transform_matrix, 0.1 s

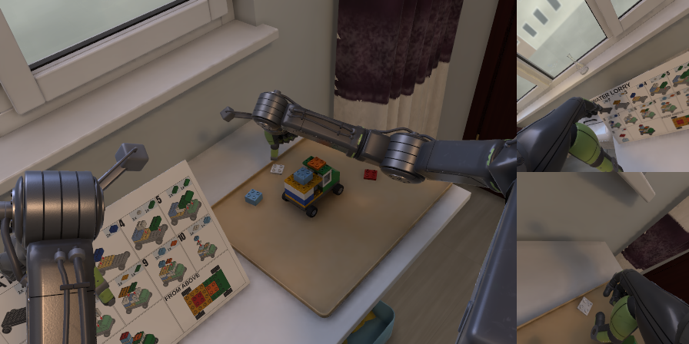R 617 -359 81, 0 1 -100, 37 -93 -1, 18, tips 16 22 106, 17 66 108, 6 43 74, -10 41 66, -22 39 60. L 533 249 365, 0 0 -100, -100 0 0, 96, tips 15 12 123, 21 -106 124, 4 -106 125, -13 -107 122, -28 -104 102. Base. Camera 116 385 835, 45 -59 -67, -84 -53 -9
right matrix: 0.931 0.366 -0.004 0.617 0.366 -0.931 0.011 -0.359 0.000 -0.012 -1.000 0.081; gripper: 0.018; thumb: 0.016 0.022 0.106; index: 0.017 0.066 0.108; middle: 0.006 0.043 0.074; ring: -0.010 0.041 0.066; little: -0.022 0.039 0.060
left matrix: 0.001 -1.000 -0.002 0.533 -1.000 -0.001 0.000 0.249 0.000 0.002 -1.000 0.365; gripper: 0.096; thumb: 0.015 0.012 0.123; index: 0.021 -0.106 0.124; middle: 0.004 -0.106 0.125; ring: -0.013 -0.107 0.122; little: -0.028 -0.104 0.102
base: 0.000 0.000 0.000

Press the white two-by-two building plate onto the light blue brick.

right matrix: 0.959 0.284 -0.001 0.625 0.284 -0.959 0.003 -0.364 0.000 -0.003 -1.000 0.046; gripper: 0.019; thumb: 0.016 0.019 0.106; index: 0.017 0.065 0.108; little: -0.021 0.040 0.059
left matrix: 0.001 -1.000 -0.003 0.533 -1.000 -0.001 -0.001 0.249 0.001 0.003 -1.000 0.365
